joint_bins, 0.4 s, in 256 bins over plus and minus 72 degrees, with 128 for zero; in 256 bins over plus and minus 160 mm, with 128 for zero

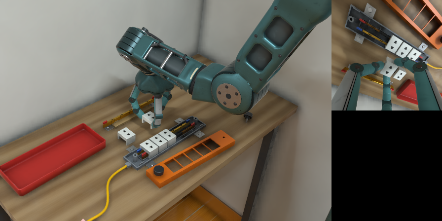R joints -11 14 82 -39 -100 -87, 453 10 63, -1 3 -100, -5 100 3, 32, tips 0 -16 149, 25 15 153, -24 14 153. Torso joints 734. Base. Camera -174 577 733, 57 -56 -61, -67 -74 5

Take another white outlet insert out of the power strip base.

125 136 104 131 139 141 29 128 132 125 122 125 123 134 125 123 128 128 128 128
